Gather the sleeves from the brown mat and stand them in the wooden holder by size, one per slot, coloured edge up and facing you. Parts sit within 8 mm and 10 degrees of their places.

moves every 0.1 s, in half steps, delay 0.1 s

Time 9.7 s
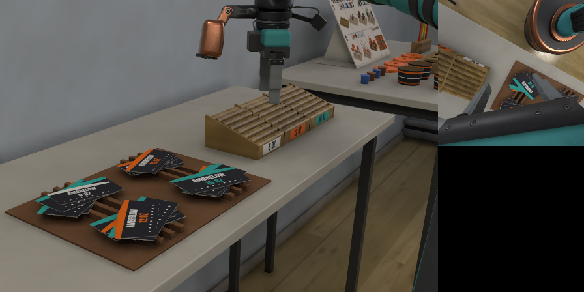C520 R526570500501600500514500401087

R391620430500440503500
R407616439500448503500
R427604452499464501500
R455582469499480501500
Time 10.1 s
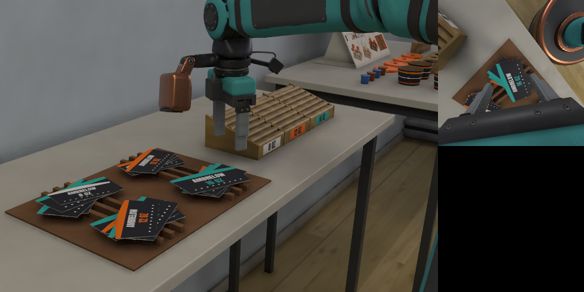C520 R507590488501600501546500411080

R477556484
R491532492
hold
hold
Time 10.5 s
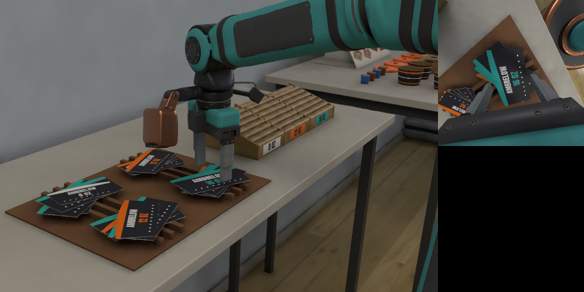C520 R502602484501600500554500416080

hold
R500498500
hold
hold
R501496499
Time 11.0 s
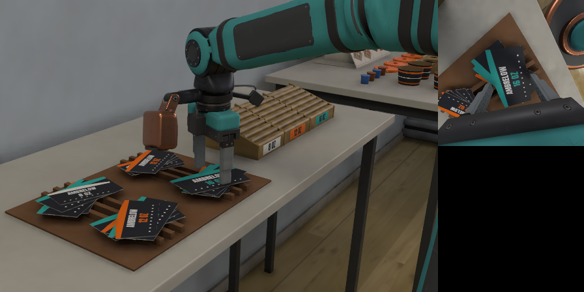C520 R501602485500600500554500416080

hold
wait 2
R501506499500498500500
R500514500
R500518500
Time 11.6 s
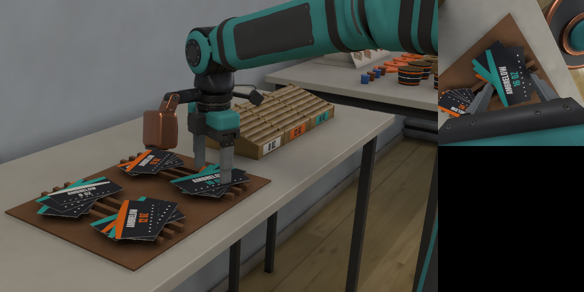C520 R501602485500600500554500416080

R500514500
hold
hold
hold
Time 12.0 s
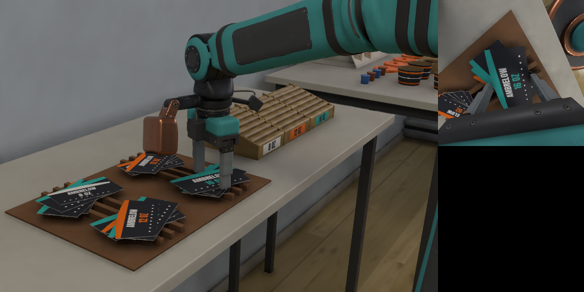C520 R501605485500600500555500416080

R501498499501500501492
hold
R501498499500500500492
hold
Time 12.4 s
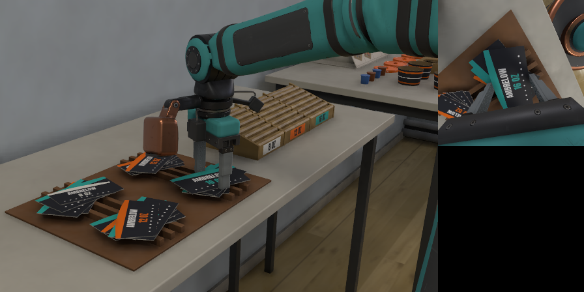C520 R501605485500600500555500416075

hold
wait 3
R503498497
hold
hold
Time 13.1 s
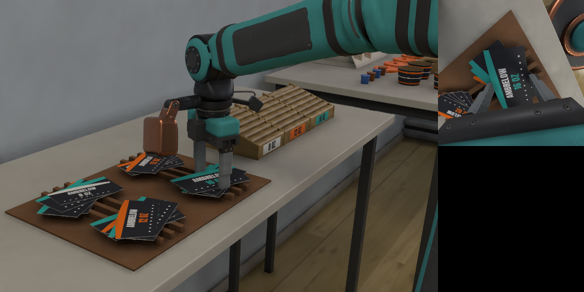C520 R501605485500600500555500416075

R501496496
hold
hold
R501498499
hold
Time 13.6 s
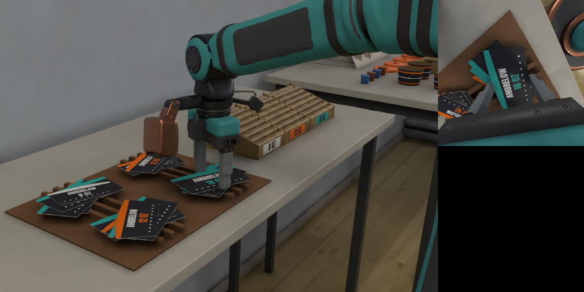C520 R501605484500600500555500416075

R501492499
R504482498501502501500
R520468505501516501500
R539462511500534500500
R553466519500560500500
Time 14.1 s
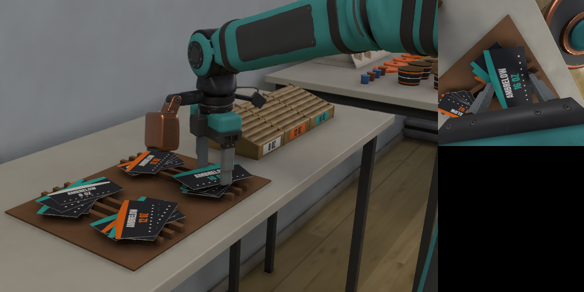C520 R504601485500600500548500412075

R559474522500582500500
R562484524500598500500
R565488524500604500500
R568492527501604499500
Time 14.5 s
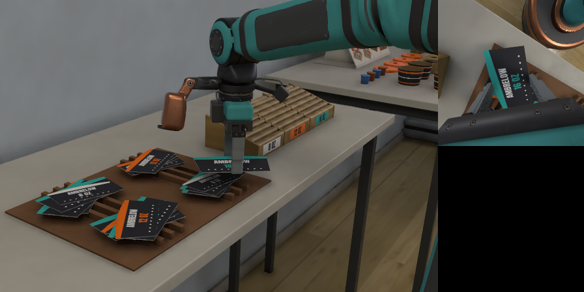C520 R514598489499600500498499400075

R571492530501604499500
R574494532501604499500
R577496535501606499500
R577498538501606499500
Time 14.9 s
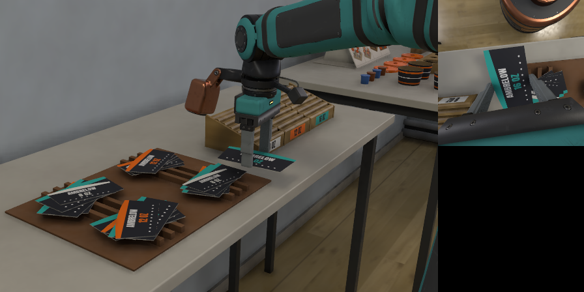C520 R524597494499600500448499415075

R577500538501606499500
R575502539501604499500
R572502539501604499500
R568504541501604499500
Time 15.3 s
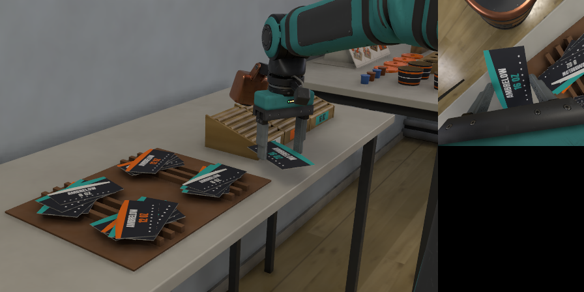C520 R537597501499600500408499461075

R564504540500606500500
R561508540500606500500
R560510538501602499500
R560518541500586497500
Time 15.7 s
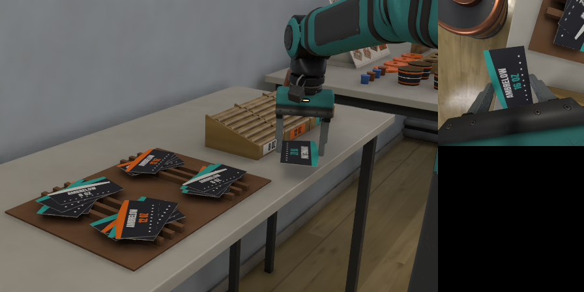C520 R547599508499600500402499521075

R558526540500566497500
R544530529500540500500
R525528515
R509518502501506499500
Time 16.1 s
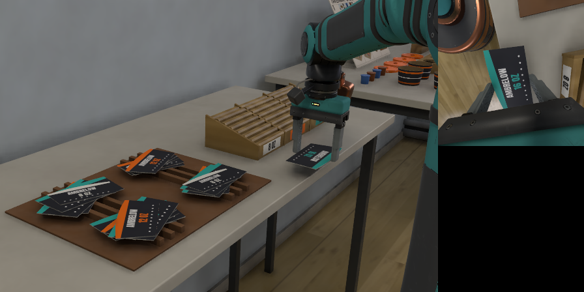C520 R556603514499600500417500555075

R501508499
hold
hold
R500504497
R500512497
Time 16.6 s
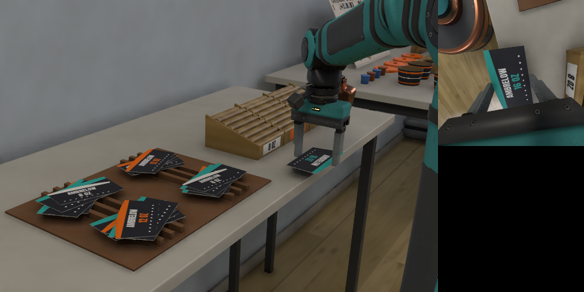C520 R556605514500600500417500556075

R500520497
R499524499
R499520499
R500512497
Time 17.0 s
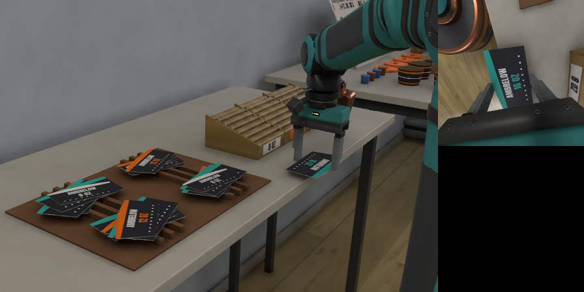C520 R556608514500600500417500556075

hold
R501500499500500500510
hold
hold
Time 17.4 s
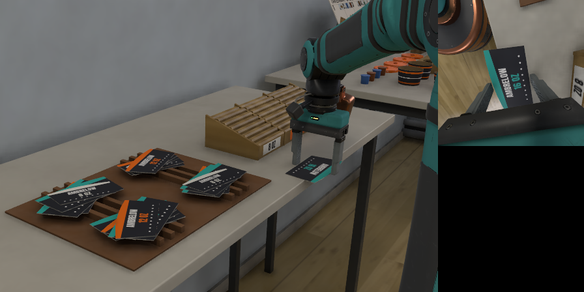C520 R556610514500600500417500556085

hold
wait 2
R503494497506500508500
R503488497512500516500
R504480496520500529500
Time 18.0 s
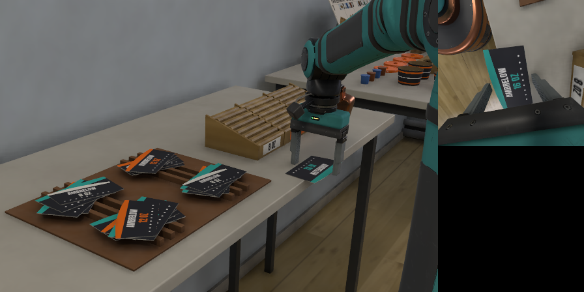C520 R556610514498600501417498556085

R505478494526500537500
R510480493529500543500
R512484490530500544500
R515490489532500545500
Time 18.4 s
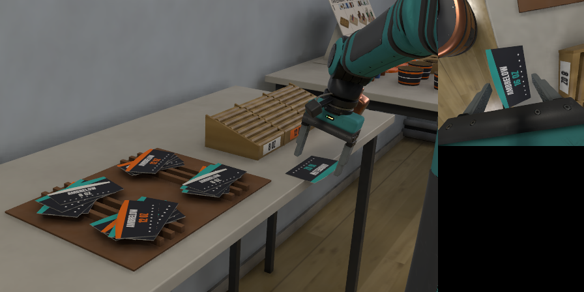C520 R557607514477596515420473554085

R516494488532500545491
R519496488532500545500
R518498486532500545482
R516500488532500545500
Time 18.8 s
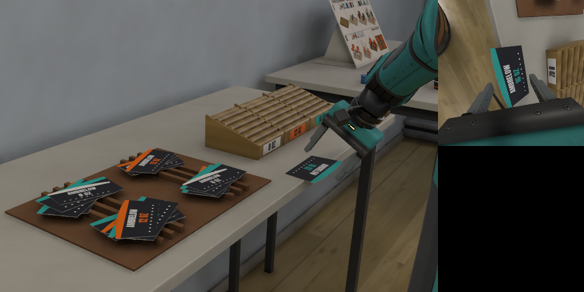C520 R560606512453583530431444546067

R514502488532500545492
R514504491530500547500
R510506493530502547489
R507508495530502547500
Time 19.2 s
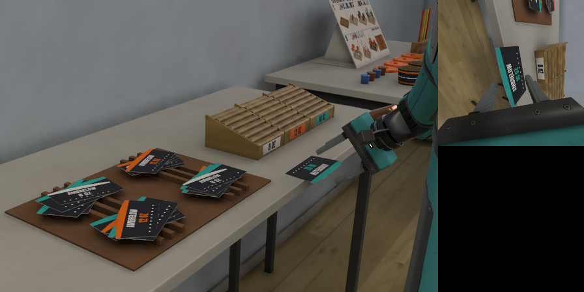C520 R562607510434562543449421534049

R501506499532502545489
R494502503532500545500
R488498508530500544493
R485494511526500540500
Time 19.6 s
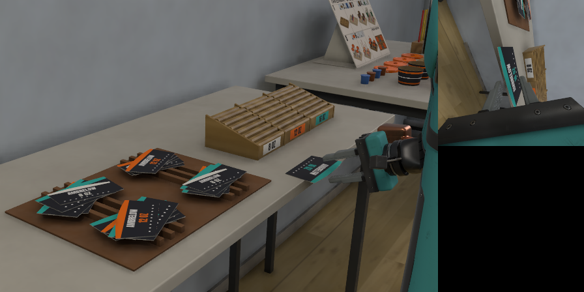C520 R562608511422534552472406519030

R482494511520500532500
R488494508512500519500
R493496502507500510470
hold
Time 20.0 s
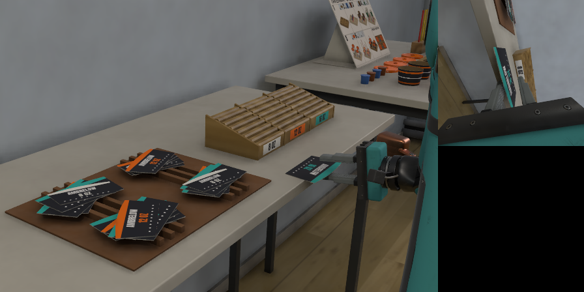C520 R559608513418515555488401508019

hold
hold
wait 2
R499486499
R500472503500498497500
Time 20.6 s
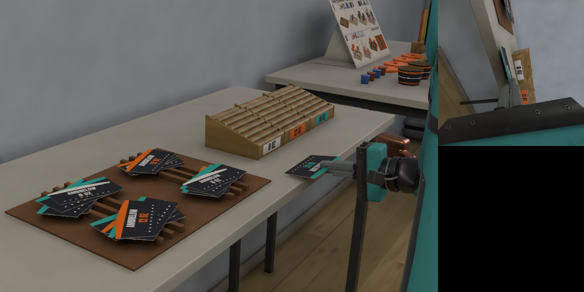C520 R559608513418514555489401507000

R504450520505496477500
R510434542512492454500
R512432558524484432500
R514438565535476421500
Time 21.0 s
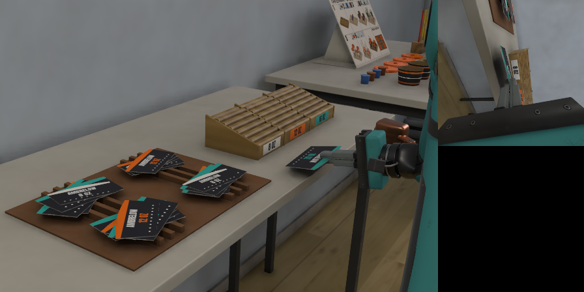C520 R560600517419524553474404503000

R514448567542468416500
R514454570545462416500
R513458574543456417500
R512462579539450419500
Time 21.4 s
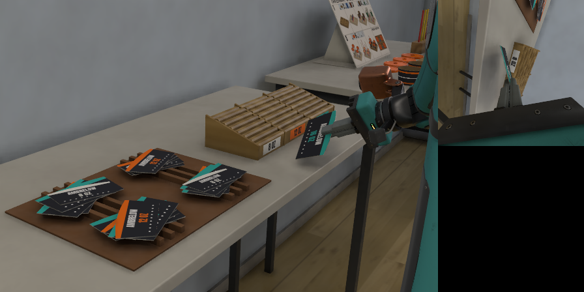C520 R562593527426547548438424478000

R512464582536444422500
R512466584534440425500
R512468587531436428500
R512470590527432432500
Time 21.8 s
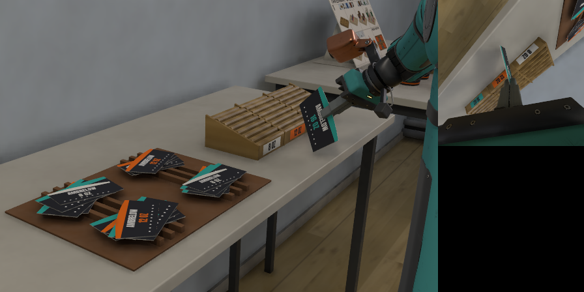C520 R564586543441571538426471439000

R511474592523428434500
R510476593518424436500
R508478592513422439500
R507482590509418440500
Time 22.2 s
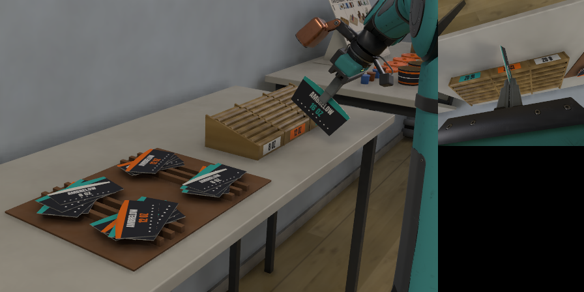C520 R565583556456585529449502414000

R507484590505416445500
R505488589499414448500
R505490586495412452500
R505494583492410455500
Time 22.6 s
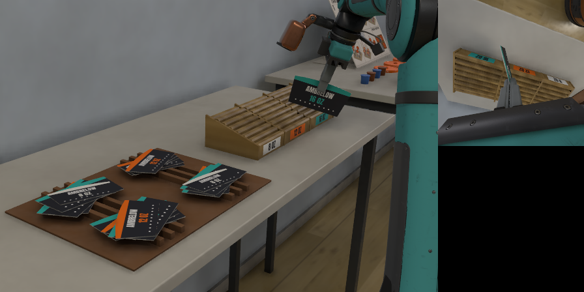C520 R566580574479597513505515401000

R506496579491406462500
R509500576492404471500
R513504574493406480500
R516510572495412487500
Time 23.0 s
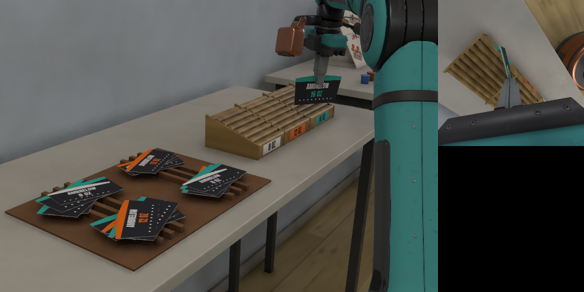C520 R567580586494600503552505415000

R515516557498436493500
R510520536500464497500
R506514517
R503506503
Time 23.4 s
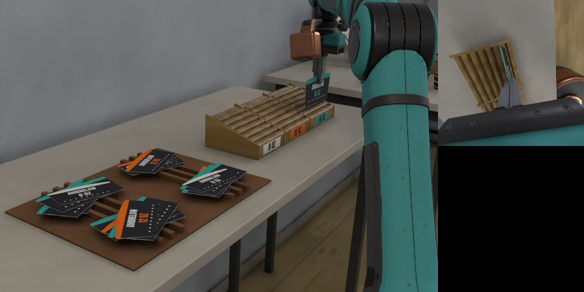C520 R570583597499600500582500443000

hold
hold
hold
R503502494
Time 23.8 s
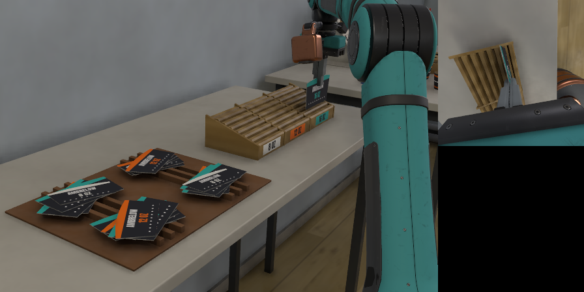C520 R570584597499600500583500444000

R505508491
R505518491
R503526494
R501534496
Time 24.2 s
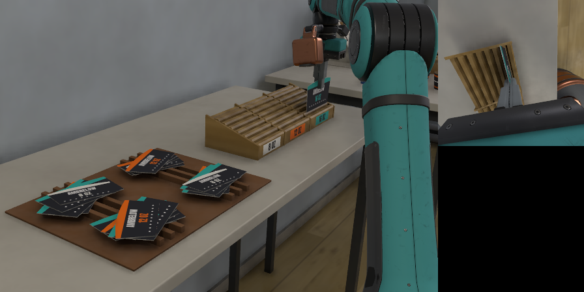C520 R571587596499600500583500444000

R500538497
R500530497
R500518497
hold
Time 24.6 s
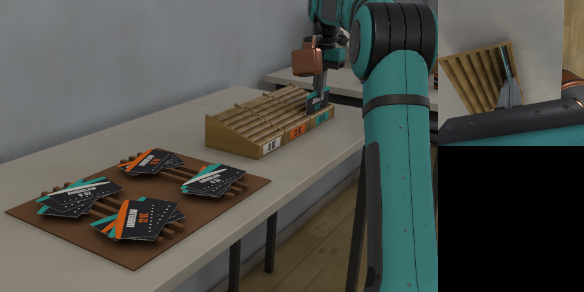C520 R570593596499600500583500444000

R500500497501500499510
hold
hold
hold
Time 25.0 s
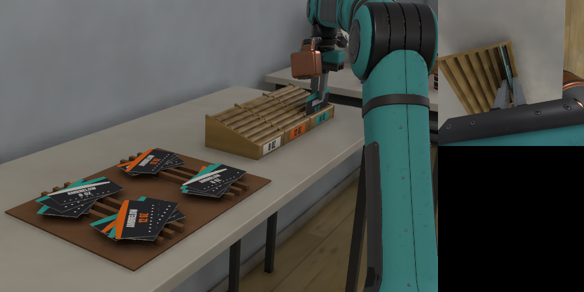C520 R570593596500600500583500444010

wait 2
R501484499
R500470494
R488448475
R471436449500502500500
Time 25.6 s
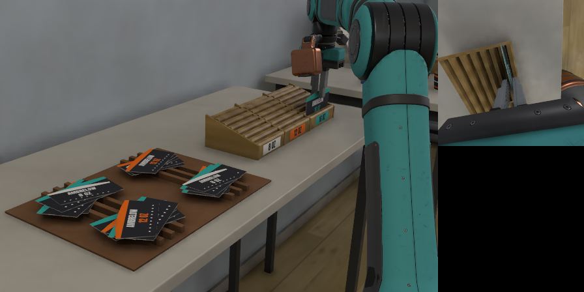C520 R570591596500600500583500444010

R447446410500504500500
R430468381500506500500
R416490361500506500500
R413502352499508501507
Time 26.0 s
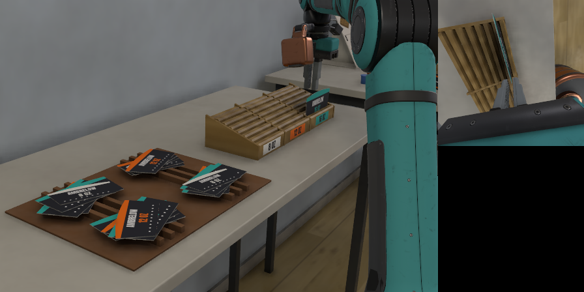C520 R561584582500600500581500442010

R410508350499508501500
R410512350499508501518
R409512348500506500500
R409514348499506501510
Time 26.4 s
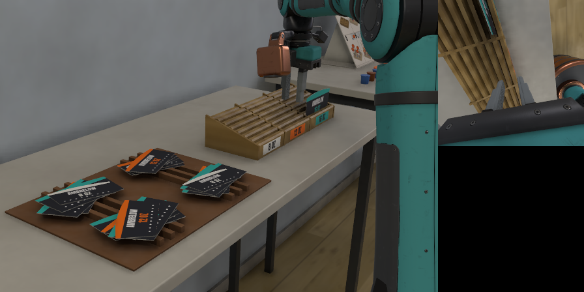C520 R544586554501600500578500438028

R410516347499506501500
R410518347499506501509
R409520348499506501500
R409520348499506501509
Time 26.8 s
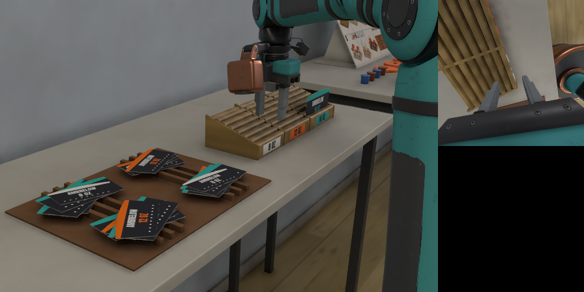C520 R531589532501600500576500435047

R410524350499506501500
R410526350499508501504
R412528351499508501500
R413530355499508501500
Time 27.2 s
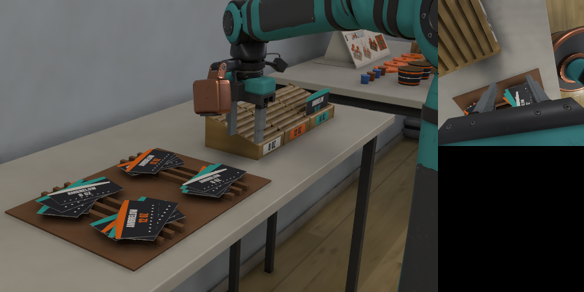C520 R516593508501600500574500432060

R424532376
R439534401499504501500
R460530437
R479526464
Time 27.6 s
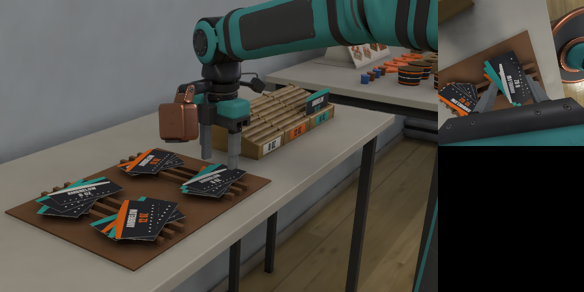C520 R503600487501600500571500430060

hold
hold
hold
hold
R500510500
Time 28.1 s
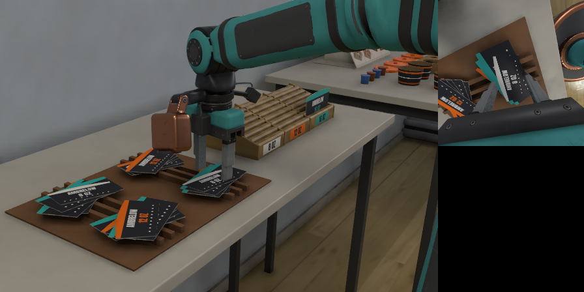C520 R502602485500600500571500430060

R499518499
R499522499
R499514499501500501500
R501506499
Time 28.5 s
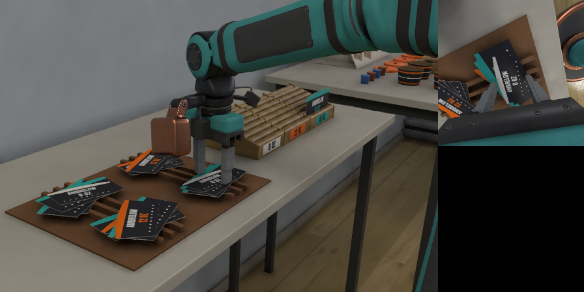C520 R502604485500600500571499430060

hold
hold
R501500499500500500492
hold
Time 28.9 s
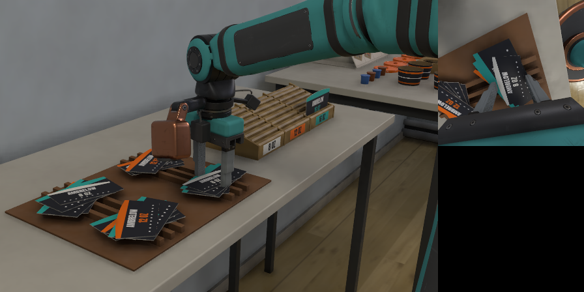C520 R502605485500600500571500430060

R501500499500500500492
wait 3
R501492499
R504482498500504500500
R520470505500518500500
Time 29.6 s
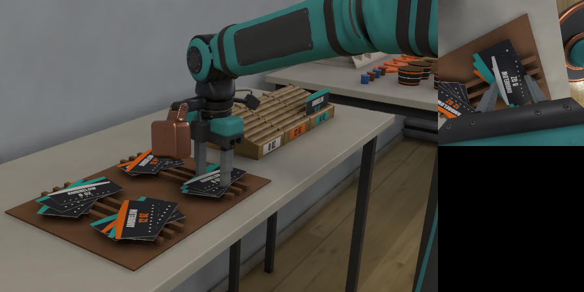C520 R502605485500600500571500430055

R539464511500538500500
R555470517500564500500
R559480519500588500500
R559488522501602499500
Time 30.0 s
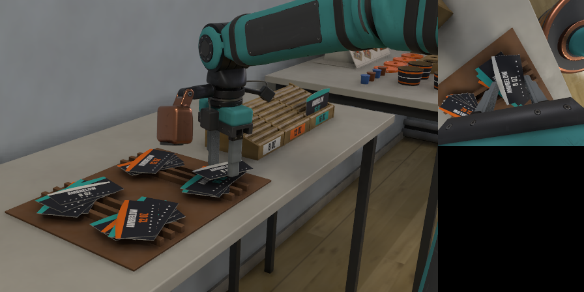C520 R508600487500600500552500414055

R560494523501606499500
R563496526501608499500
R566498525500608500500
R569500528501608499500
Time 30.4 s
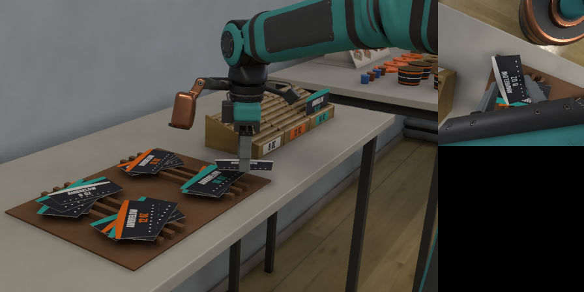C520 R518599491500600499492499400055

R572500531501608499500
R572502534501608499500
R571504535501610499500
R570506537501610499500
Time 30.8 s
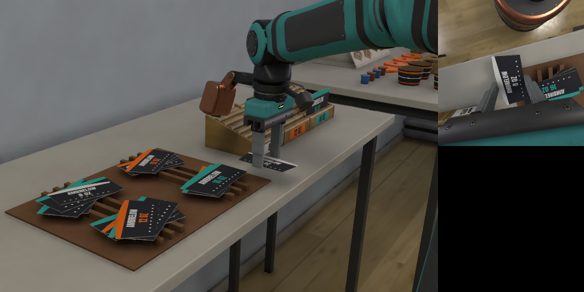C520 R530600497499600499435499424055

R570506537501608499500
R568508538501608499500
R567510537501608499500
R562512536501608499500
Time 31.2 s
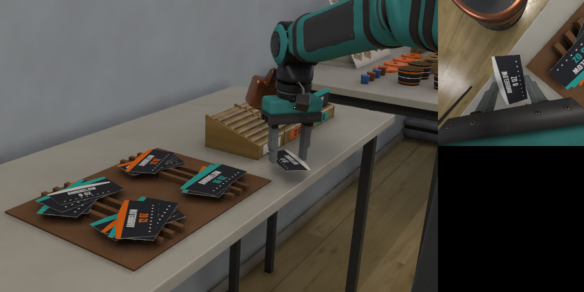C520 R542601504499600500401499486055

R558512534501606499500
R558516537501602499500
R560522538500590497500
R551528533499562499500
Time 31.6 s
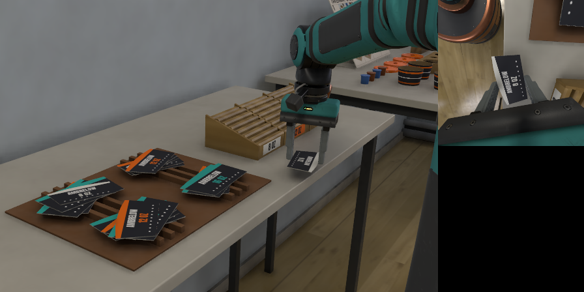C520 R551604510499600500408499538055

R538530524500532500500
R522526512
R510518504501502499500
hold
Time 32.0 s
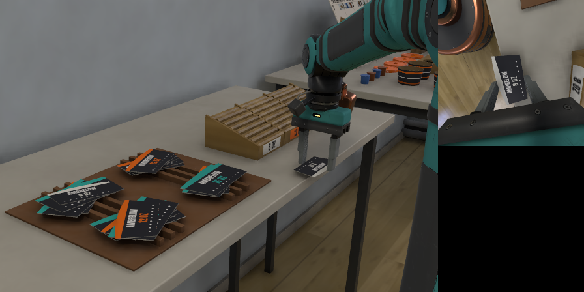C520 R557609514499600500417500556055

R500502497500500500510
hold
hold
hold
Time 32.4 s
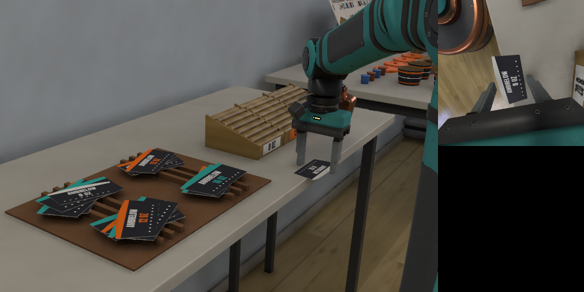C520 R557610514500600500417500556065

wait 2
R501494499506500505500
R503488497511500515500
R504484496521500527500
R503482494526500537500
R507486493530500544500
